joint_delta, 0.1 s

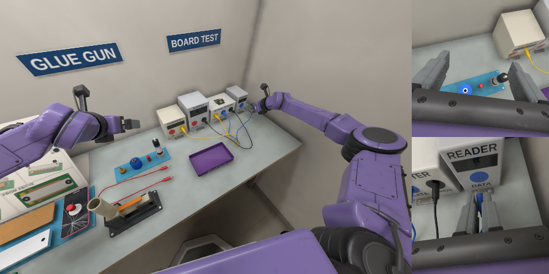R joints 99 59 67 69 108 34 -30, 720 -411 846, 72 25 -65, 32 -95 0, 12. L joints 115 64 85 128 44 84 37, 533 187 1007, 74 -10 -67, -14 -99 0, 94. Torso joints 619. Base. Head -13 48. Camera 127 -18 1333, 65 -15 -74, -23 -97 0

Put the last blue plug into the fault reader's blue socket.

R493484499483500492512488 B500500500
